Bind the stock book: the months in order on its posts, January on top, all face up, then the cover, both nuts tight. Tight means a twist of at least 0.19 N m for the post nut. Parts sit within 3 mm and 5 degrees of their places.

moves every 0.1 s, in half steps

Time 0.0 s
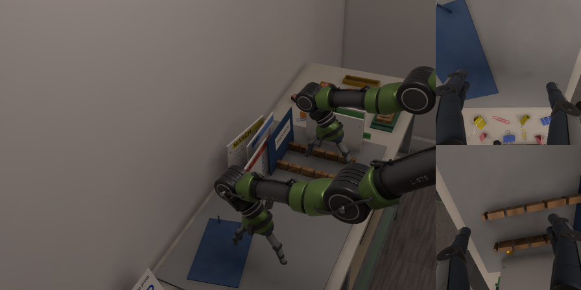C539 R564786573500600500418500557126t500425646i512574647m488574647e617699537 L501786482500600500582500443126t500575645i512426647m488426647e554700445

R503498497 L503498497
R500496500500500503500 L501496499501500501500
R496496501504500507500 L497494503504500507500
R491492505508500515500 L493492507509500513500
R488490505510500523500 L490492509513500520500
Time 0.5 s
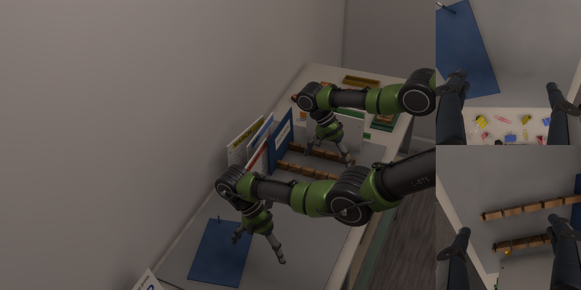C539 R562785574496600502418496557126t500425646i512574647m488574647e618701536 L500785483497600502582504443126t500575645i512426647m488426647e556702444

R493486504511500530500 L491486505519500526500
R500482500514500536500 L500482500521500532500
R510472496518500540500 L509470492524500535500
R520458490519500542500 L518456487525498539500
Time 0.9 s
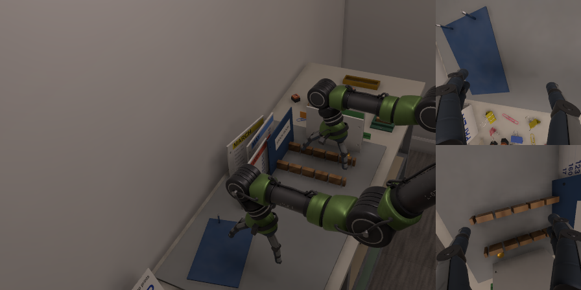C539 R561782574477597510421475555126t500425646i512574647m488574647e630712528 L499783484479597514580525445126t500575645i512426647m488426647e568712436

R525434486522500542500 L523432484525498539500
R523410487522500542500 L523408484528500539500
R517390489521498541500 L519390488525500537500
R510382493521498538500 L512382492524500535500
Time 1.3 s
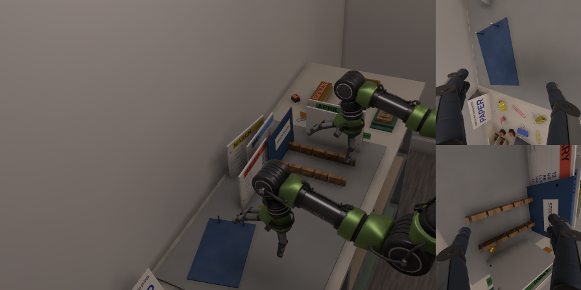C539 R564768572453586522430449550126t500425646i512574647m488574647e647722517 L502768481457586529571551452126t500575645i512426647m488426647e584722425

R504392496517498530500 L506394497519500529500
R500414497515498522500 L501416499515500522500
R499446499509498513500 L501446499
R500474500
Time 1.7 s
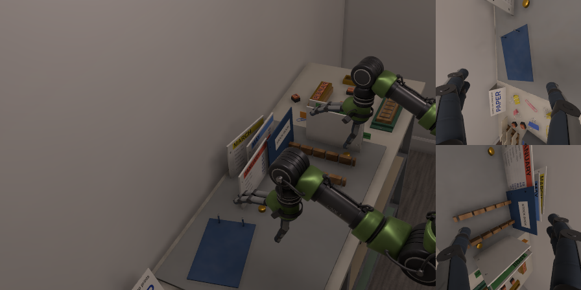C539 R564752572441575528438435544126t500425646i512574647m488574647e652724514 L503752481446576536563565457126t500575645i512426647m488426647e590724421

R501490499 L501490499501500501500
hold
hold
L501498499
hold
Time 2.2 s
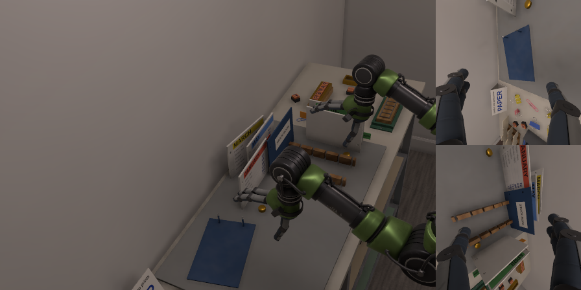C539 R564751572440575529439434543126t500425646i512574647m488574647e653724513 L503751481445575537562566458126t500575645i512426647m488426647e590724421

hold
R501498499 L501498499
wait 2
R493500495503492500500t500505500i500495500m500495500 L501494499503496506500t500495500i500505500m500505500
R482502492506480500500t500512500i500488500m500488500 L499490499504490510500t500488500i500512500m500512500
R458506484513458499500 L494480500508478520500t500488500i500512500m500512500
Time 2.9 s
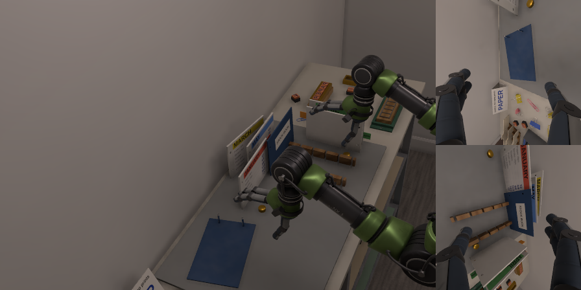C539 R563751572439574527437433540121t500430646i512568647m488568647e652724514 L502750481443573536561568460122t500570646i512431647m488431647e591724421

R440508479520440498500t500511499i500489499m500489499 L490470501511468530500t500489500i500511500m500511500
R428508471526428495500t500511500i500489500m500489500 L492464500514464536500t500489500i500511500m500511500
R426506470527424494500t500511500i500489500m500489500 L492458500517462539500t500489500i500511500m500511500
R425504465526420493500t500512500i500488500m500488500 L493454495519462539500t500489500i500511500m500511500
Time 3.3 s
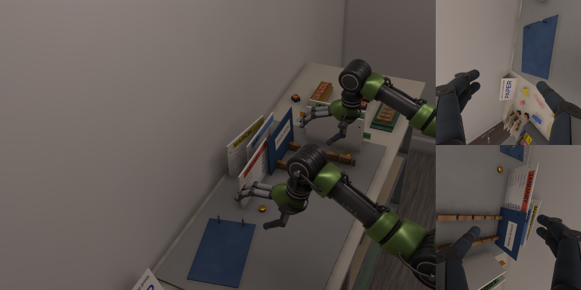C539 R551753567433573511427432503093t500444646i512554647m488554647e646722516 L500744481423558527553581477093t500556646i512446647m488446647e597725418

R425500465526416493500t500511500i500489500m500489500 L492452494522462539500t500489500i500511500m500511500
R425496463527414491500t500511500i500488500m500488500 L492450491524462541500t500489500i500511500m500511500
R425492463529414490500t500512500i500488500m500488500 L493450490525464539500t500489500i500511500m500511500
R428490463527414488500t500512500i500488500m500488500 L493448490526466541500t500489500i500512500m500512500
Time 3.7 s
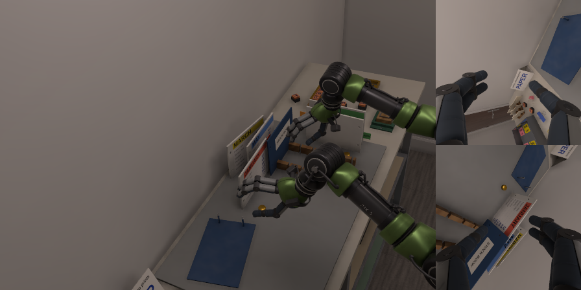C539 R538753561437577489434439455066t500458646i512541647m488541647e636718518 L498735480407535514535594500068t500543646i512458647m488458647e602726415

R429488464527414488500t500512500i500488500m500488500 L494446487528466539500t500489500i500512500m500512500
R434488463527416488500t500512500i500488500m500488500 L494448487527468538500t500488500i500512500m500512500
R437488463526420490500t500512500i500488500m500488500 L494448484528470537500t500497499i500502499m500502499
R438488462526420490500t500513500i500487500m500487500 L495450483528474537500t500489497i500508498m500508498
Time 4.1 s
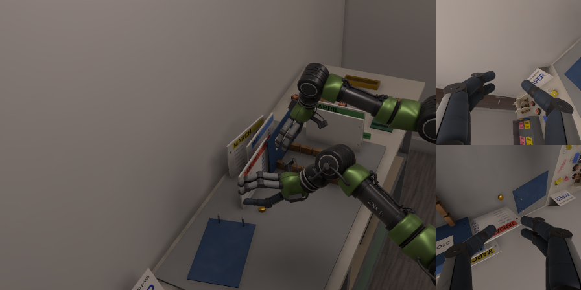C539 R526751554453584473463454419038t500472646i512527647m488527647e624711520 L496726477401511498511597520043t500531646i512470647m488470647e605726413

R439486460527418488500t500506500i500495500m500495500 L494448481529474538500t500498499i500502499m500502499
R439484460527416488500t500507498i500494499m500494499 L494446481531476540500t500489498i500508499m500508499
R440482458529414490500t500504500i500496500m500496500 L492446480534476540500t500500501i500501501m500501501
R440480458529414490500t500506498i500495498m500495498 L492444480534480540500t500496500i500503500m500503500
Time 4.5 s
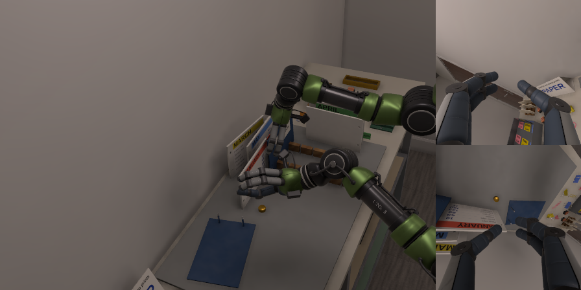C539 R515749547475592469507469405021t500481645i512519646m488519646e612703520 L494716474402490483484591538031t500523644i512476646m488476646e606726412

R441480456530416489500t500513496i500490497m500490497 L491444478532480538500t500489497i500509498m500509498
R445478458530418489500t500502499i500498499m500498499 L490446477531482537500t500502501i500500501m500500501
R450480457529420490500t500506498i500494499m500494499 L490448477531484537500i500498501m500498501
R451480458529422490500t500497502i500502501m500502501 L490448477531488537500
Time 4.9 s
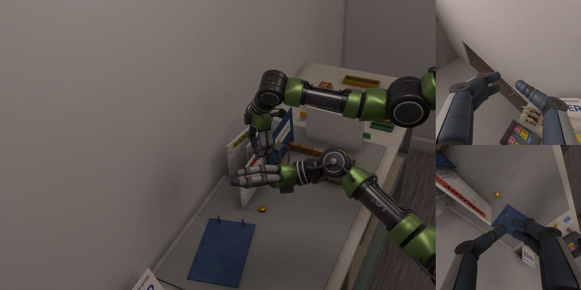C539 R505746540496597478552483416008t500488643i512513645m488513645e601693516 L492706469409473468460576551028t500522645i512477646m488477646e604726413

R454482458527426491500t500504500i500498500m500498500 L490450477530490535500
R462484464523438493500t500494503i500504502m500504502 L492456483524492529500
R474488475517456495500t500495502 L494468487517494522500
R488492487510474499500 L499482493
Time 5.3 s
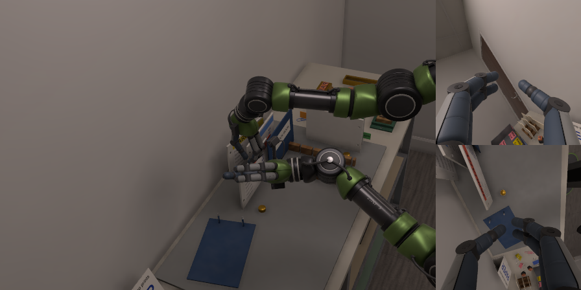C539 R497744534507600493580490440012t500486645i512514646m488514646e593684512 L490698466417463458444558559033t500526645i512475647m488475647e603726415

hold
hold
hold
hold
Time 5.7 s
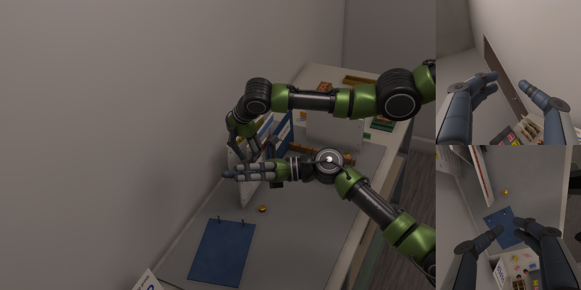C539 R497744533507600496583492445015t500484646i512516647m488516647e593684512 L490698466418462457443556560034t500526645i512475647m488475647e602726415

L503498500
hold
hold
R506498500
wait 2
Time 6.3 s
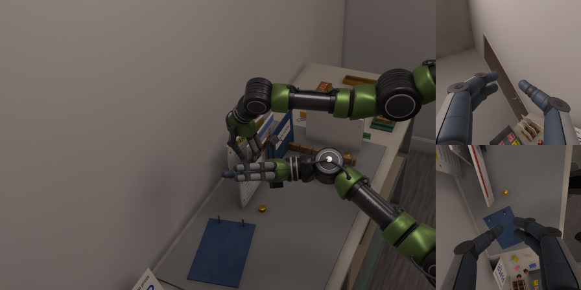C539 R497744533507600495583492444015t500484646i512516647m488516647e593684512 L490698466418462458443556560034t500526645i512475647m488475647e602726415

hold
hold
B502495501
B506485503
B510473506
